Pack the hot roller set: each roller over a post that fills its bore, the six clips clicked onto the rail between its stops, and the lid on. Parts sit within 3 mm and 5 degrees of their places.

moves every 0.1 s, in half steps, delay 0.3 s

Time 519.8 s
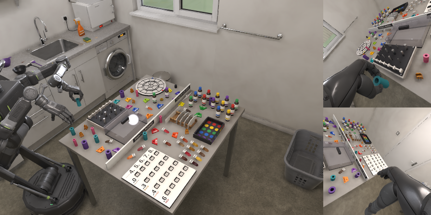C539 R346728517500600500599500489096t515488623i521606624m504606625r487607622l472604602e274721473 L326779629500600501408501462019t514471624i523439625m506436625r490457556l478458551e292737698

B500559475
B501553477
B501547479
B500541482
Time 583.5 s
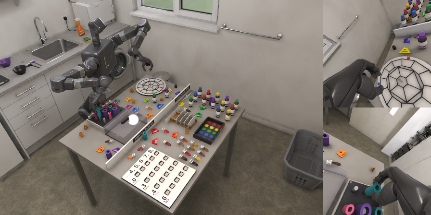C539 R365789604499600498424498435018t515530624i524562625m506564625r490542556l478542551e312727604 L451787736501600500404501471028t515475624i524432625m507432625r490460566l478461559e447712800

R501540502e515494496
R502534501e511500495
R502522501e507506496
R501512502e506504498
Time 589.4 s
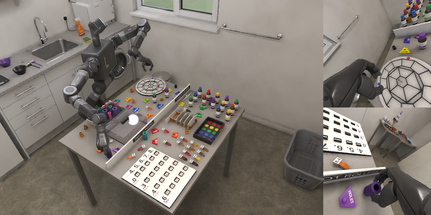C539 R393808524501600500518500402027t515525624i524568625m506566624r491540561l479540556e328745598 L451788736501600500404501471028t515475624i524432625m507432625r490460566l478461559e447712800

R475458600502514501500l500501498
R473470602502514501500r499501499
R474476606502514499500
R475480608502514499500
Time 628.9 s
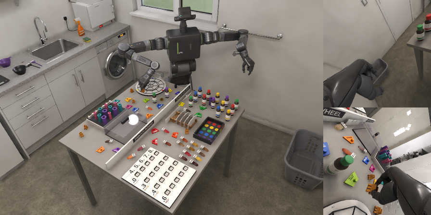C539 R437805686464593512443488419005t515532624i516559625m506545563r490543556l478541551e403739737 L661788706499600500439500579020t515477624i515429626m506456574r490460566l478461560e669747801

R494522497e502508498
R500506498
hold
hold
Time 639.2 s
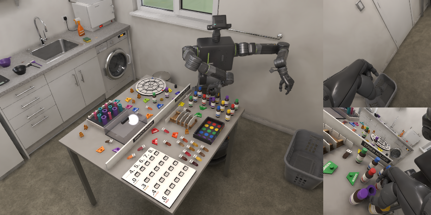C539 R581806654493600499420495560028t515517624i515576626m506544574r490540566l479539559e541723641 L711788635499600500449500586020t515477624i515429626m506456574r490460566l478461560e732747728

R498512500
hold
hold
hold
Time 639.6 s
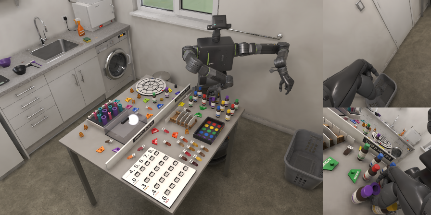C539 R581812654493600499420495560028t515517624i515576626m506544574r490540566l479539559e542726640 L711788635499600500449500586020t515477624i515429626m506456574r490460566l478461560e732747728

Rt500506500i500494500
Rt500511500
Ri500494500
Rt500504500i500493500
Ri501493498
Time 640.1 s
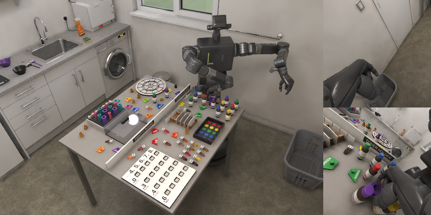C539 R581812654493600499420495560024t515520624i515574626m506544574r490540566l479539559e542726640 L711788635499600500449500586020t515477624i515429626m506456574r490460566l478461560e732747728

Rt501508498i502487497m500500497r500500498l500501498
Rt502516495i503483495r500500497
R498496500t502518495i502485496m500500497l501500497
R498478502t502518495i502484496m500500497r500500497l501500498
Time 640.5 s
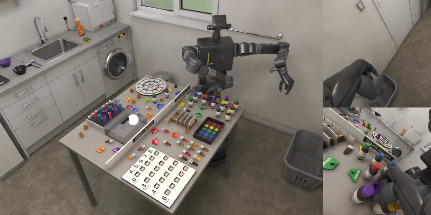C539 R581812654493600499420495560018t515523625i515569625m506544574r490540566l479539559e542726640 L711788635499600500449500586020t515477624i515429626m506456574r490460566l478461560e732747728

R498454502m500500497r500500497l501500498
R498428500i502483496m500500497l500500498
R496408500m500500497r500500497l500500498e486444516
R490398498502498500500e481434521
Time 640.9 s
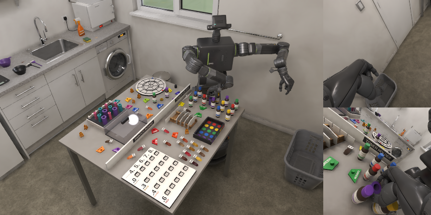C539 R581809654493600499420495560016t515525624i516569625m506544570r490540562l479539556e541723640 L711788635499600500449500586020t515477624i515429626m506456574r490460566l478461560e732747728

R478400493502496500500m500500497r500501497l500501498e469438523
R445428482500490500500
R411456469500484500500t503517496m500500497l500501498
R393474463500482502500m500501498r499501499e421464530
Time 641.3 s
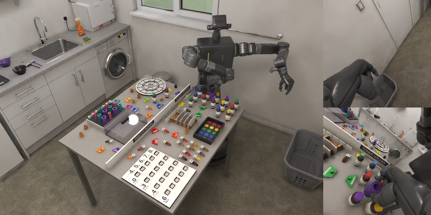C539 R580791653493600499420495559016t515525624i516569626m507544567r491540559l479540554e536711644 L711788635499600500449500586020t515477624i515429626m506456574r490460566l478461560e732747728

R389482465500482502500e423464536
R389484467500482502500e417476537
R391488469500482500500r500501499l500501499
R391488471500482500500
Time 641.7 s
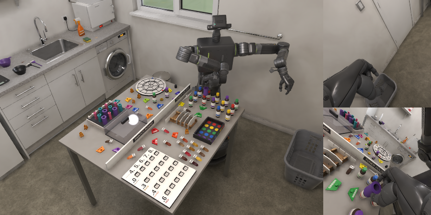C539 R565782648494600499415495552016t515525624i516569626m507544564r490541557l479541552e523706648 L711788635499600500449500586020t515477624i515429626m506456574r490460566l478461560e732747728

R387490472500482502500
R387492474498482502500e414510551 L498498500
R387492476498484502500e416510559
R387492478500484502500e418516563
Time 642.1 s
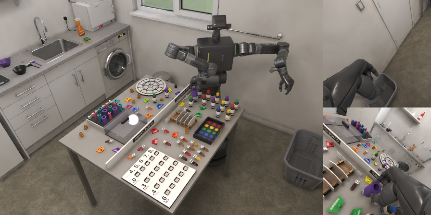C539 R540779641494600498408496539017t515525624i516569626m507545563r490542556l478542551e499704659 L711788635499600500449500586020t515477624i515429626m506456574r490460566l478461560e732747728

R385494480500484502500e420524568
R384494482498484502500e424530572
R382494484498484502500
R382496486500486502500
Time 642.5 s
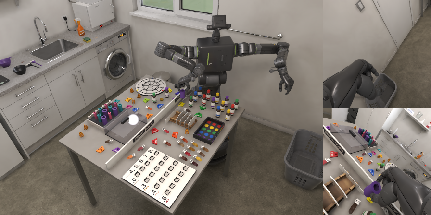C539 R517778636495600497404495527017t515525624i516569626m507545563r490542556l478542551e481708672 L711788635499600500449500586020t515477624i515429626m506456574r490460566l478461560e731747728

R382496488500486502500
R382496490500486502500
R386498492498486502500
R384500496498488502500e460578571
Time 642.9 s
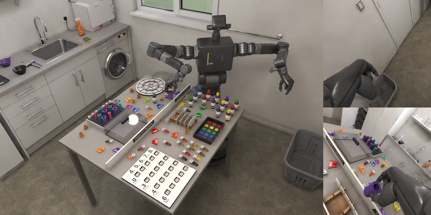C539 R496777633495600497402496518017t515525624i516569626m507545563r490542556l478542551e470714684 L711788635499600500449500586020t515477624i515429626m506456574r490460566l478461560e732747728

R382500498498488502500e468584565
R380500500500488502500
R380498502500488502500
R384498504500490502500
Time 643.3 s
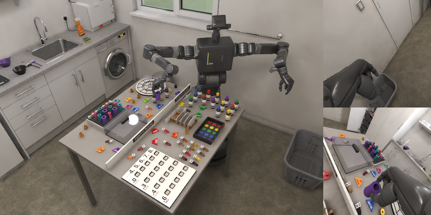C539 R470776632496600496400496507017t515525624i516569626m507545563r490542556l478542551e459732703 L711788635499600500449500586020t515477624i515429626m506456574r490460566l478461560e732747728

R382500506500490502500
R384502508498490502500
R384504510498490502500
R383504514498492504500
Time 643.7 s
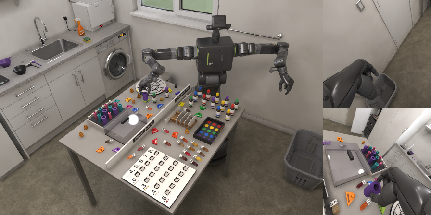C539 R446777633496600496400496500017t515525624i516569626m507545563r490542556l478542551e457741713 L711788635500600500449500586020t515477624i515429626m506456574r490460566l478461560e732747728

R383504516500492504500
R385508516500492502500
R387508518500492502500
R387510520498492502500
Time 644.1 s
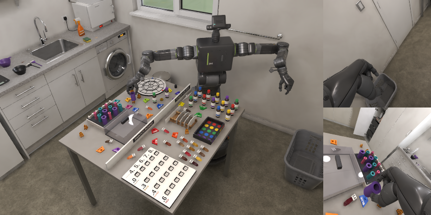C539 R422778636496600495400496493017t515525624i516569626m507545563r490542556l478542551e456746718 L711788635500600500449500586020t515477624i515429626m506456574r490460566l478461560e732747728

R389514523498494502500
R395518523500494504500
R407524521500496504500t503517495i501483495r500501500
R432528514500496502500
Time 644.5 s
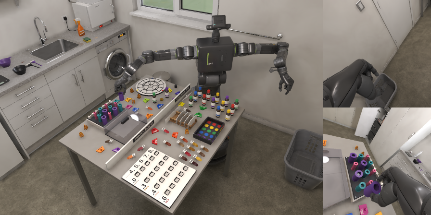C539 R399781641497600495401497487017t515525624i516569626m507545563r490542556l478542551e456746718 L711788635500600500449500586020t515477624i515429626m506456574r490460566l478461560e732747728

R456528509
R478516501
hold
hold
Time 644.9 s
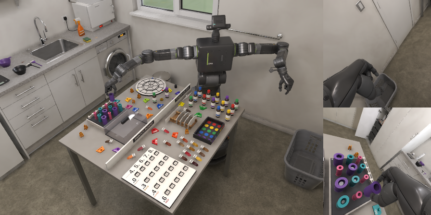C539 R381787646497600495401496484017t516525624i514569625m507545563r490543556l478542551e456742714 L711787635500600500449500586020t515477624i515429626m506456574r490460566l478461560e732747728

hold
hold
hold
R504496496
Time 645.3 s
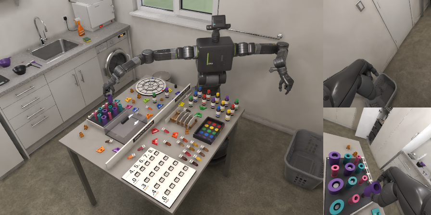C539 R380788646497600495401496484017t517525624i514569625m507545563r490543556l478542551e457742713 L711788635500600500449500586020t515477624i515429626m506456574r490460566l478461560e732747728

hold
hold
hold
R506500502500500502500t501517496
R508504506502500502500
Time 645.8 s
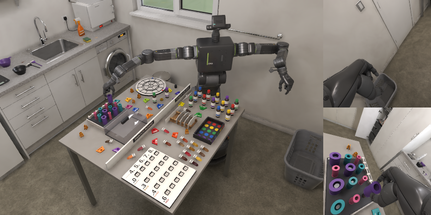C539 R380788646496600495401496484017t517525624i514569625m507545563r490543556l478542551e456742713 L711788635500600500449500586020t515477624i515429626m506456574r490460566l478461560e732747728

R506514506
R504522502
R502534498
R502538496
R502538498
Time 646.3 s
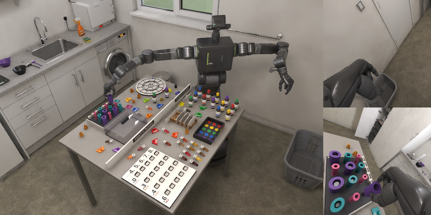C539 R381789647495600495401495484017t516525624i515568625m507545563r490543556l478542551e456743715 L711787635500600500449500586020t515477624i515429626m506456574r490460566l478461560e732747728

R502534498
R502524498t500518495
R502512498
hold
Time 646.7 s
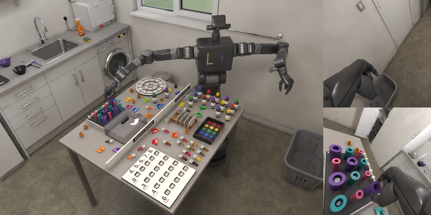C539 R381798647495600496401495484017t516525624i515568625m507545563r490543556l478542551e456744714 L711787635500600500449500586020t515477624i515429626m506456574r490460566l478461560e732747728

R502500500
R502498500
hold
hold
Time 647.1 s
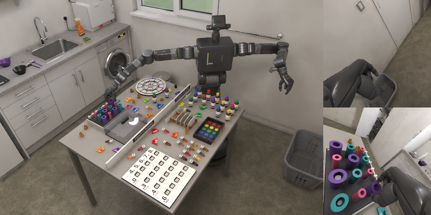C539 R381801647495600496401495484017t514525624i514569625m507545563r490543556l478542551e456744714 L711787635500600500449500586020t515477624i515429626m506456574r490460566l478461560e732747728

hold
hold
R502498500
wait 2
Rt501509498i501491498
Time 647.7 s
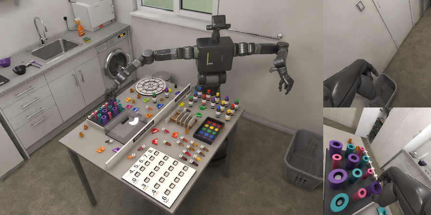C539 R380801647495600496401495484017t514525624i514569625m507545563r490543556l478542551e456744714 L711788635500600500449500586020t515477624i515429626m506456574r490460566l478461560e732747728

R504500500t500499500i500499500
Ri500501500
R502494500t500498500i500501500
R506474498t500498500i500501500
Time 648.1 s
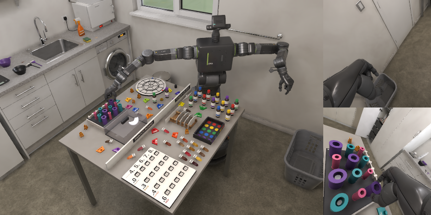C539 R381802647495600495401495484018t515524624i514570625m507545563r490543556l478542551e456744714 L711788635500600500449500586020t515477624i515429626m506456574r490460566l478461560e732747728

R514454492t500497500i500502500
R545454475500502500500t500494500i500506500m500499504r500499502l500499503
R577466458t500495500i501505499m500498507r500498506
R600480447502502500500m500498507r500499505l501498506
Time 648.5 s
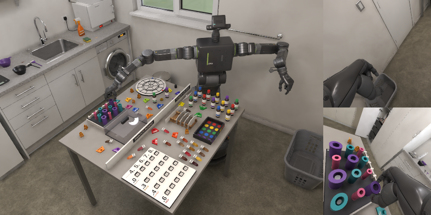C539 R382797647496600496401495484022t515522624i514573626m507545563r490543556l478542551e456744716 L711787635500600500449500586020t515477624i515429626m506456574r490460566l478461560e732747728

R608488445502502498500i502491499m500500506
R604496445i501497500m500501504r500500502l500500503
R600500445500504498500m500501503r500500502l500500502
R600504447l500500502
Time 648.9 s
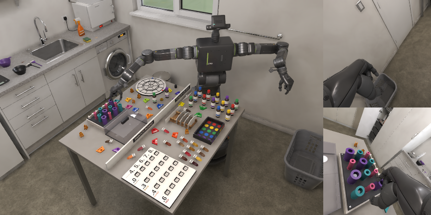C539 R399793638495600496401495486028t514517624i515578625m507543571r490542562l479540556e456744717 L711788635500600500449500586020t515477624i515429626m506456574r490460566l478461560e731747728

R600504449502502498500r500500502l501499502
R602504449502502498500
R600504449502504498500m500500501
R600506449r500499501
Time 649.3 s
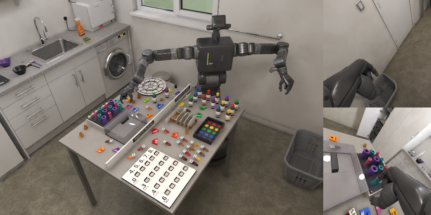C539 R420793627496600497401496488028t514517624i516576625m507544574r490541564l479539559e457742711 L711788635500600500449500586020t515477624i515429626m506456574r490460566l478461560e732747728

R600506447502502498500
R600506449502502498500r500499501e520478435
R598508449500504498500e526476427
R598508449500504498500
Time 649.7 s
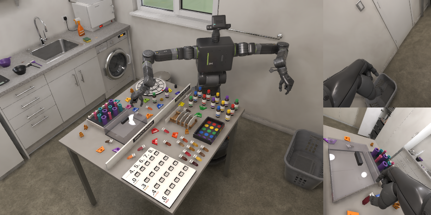C539 R438795618496600498401496490028t514517624i516576625m506544574r490541565l479539559e458739702 L711788635500600500449500586020t515477624i515429626m506456574r490460566l478461560e732747728

R600510449
R600510449502502498500
R596510451
R598510451500502498500
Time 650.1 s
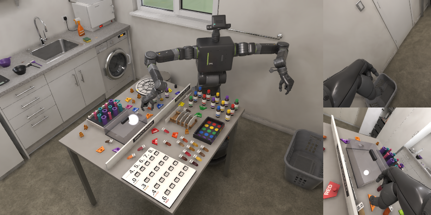C539 R461797606497600498400497492028t514517624i516576625m506544575r490540566l479539559e465734683 L711788635500600500449500586020t515477624i515429626m506456574r490460566l478461560e732747728

R596512451500504498500
R598514451e564498426
R598514451500502498500e570502426
R598514451500502498500e574504432
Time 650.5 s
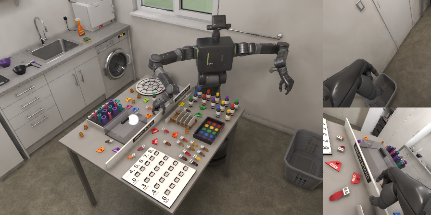C539 R481799596498600499400498495028t514517624i516576625m506544575r490540566l479539559e476733668 L711788635500600500449500586020t515477624i515429626m506456574r490460566l478461560e732747728

R596516453500504498500
R596518451
R592522453500502498500
R587524457500502498500
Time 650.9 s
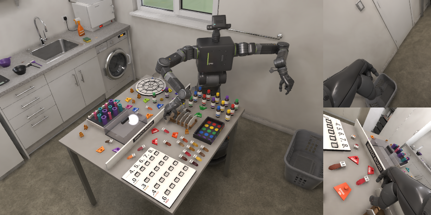C539 R502803585499600500400499497028t514517624i516576625m506544575r490540566l479539559e491734653 L711788634500600500449500586020t515477624i515429626m506456574r490460566l478461560e732747728

R579526460500502498500
R559528472
R539526481500502500500
R518516491i499500500
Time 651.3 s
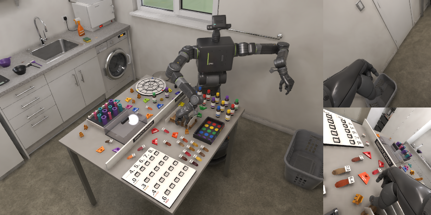C539 R521808576500600500400500499028t514517624i516576625m506544575r490540566l479539559e510739643 L712788634500600500449500586020t515477624i515429626m506456574r490460566l478461560e732747728

hold
hold
hold
R498498502
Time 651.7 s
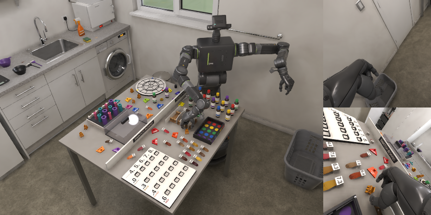C539 R527812573500600501400500500028t514517624i515576625m506544575r490540566l479539559e517743641 L712788634499600500449500586020t515477624i515429626m506456574r490460566l478461560e732747728

hold
R496500504
hold
R494498502
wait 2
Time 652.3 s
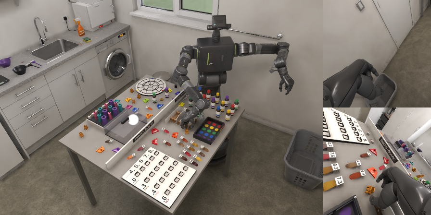C539 R526812573500600500400500500028t514517624i515576625m507544575r490540566l479539559e517743641 L712788634499600500449500586020t515477624i515429626m506456574r490460566l478461560e732747728

hold
R500500504500496500500t500505500i500496500
R500502504500492500500
R498504504i500496500
R496506502t500504500i500496500
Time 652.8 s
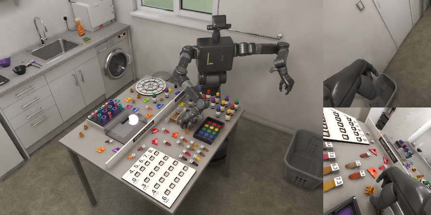C539 R526812573500600500400500500028t514517624i515576625m507544575r490540566l479539559e517743641 L711788634499600500449500586020t515477624i515429626m506456574r490460566l478461560e732747728

R498506502i500496500
R498508502t500503500i500496500
R498518502t500504500i500496500
R498528502i500496500
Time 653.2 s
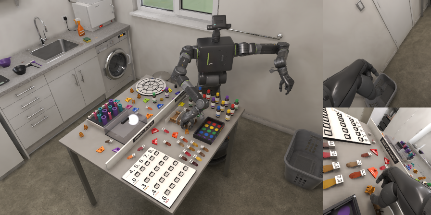C539 R526813574500600500400500496020t515523624i515571625m507544575r490540566l479539559e516743641 L711788634499600500449500586020t515477624i515429626m506456574r490460566l478461560e732747728

R500520502t500504500i500496500
Rt500504500i500496500
R498498500t500504500i500496500
Rt500504500i500496500
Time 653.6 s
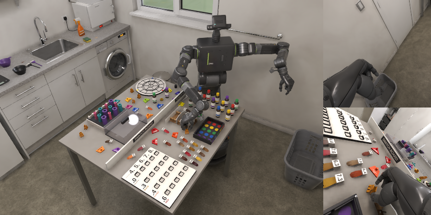C539 R526818574500600501400500496014t515527624i515567625m507544575r490540566l479539559e517746641 L711788634499600500449500586020t515477624i515429626m506456574r490460566l478461560e732747728

Rt500504500i500496500
Rt500504500i500496500
Rt500501500i500499500
R498494502t501505498i501495498m500500498r500500499l500500499
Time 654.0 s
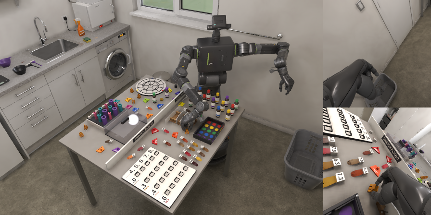C539 R526818573500600500400500496007t515531624i515563625m507544575r490540566l479539559e517746641 L711788634499600500449500586020t515477624i515429626m506456574r490460566l478461560e732747728

R498476502t501507497i501492497m500500497r500500497l500500497
R498450504t501509498i501491498m500500497
R496424512500496498500m500500497r500500497
R493412524500490498500t501506499i501494499m500500497r500500497l501501498
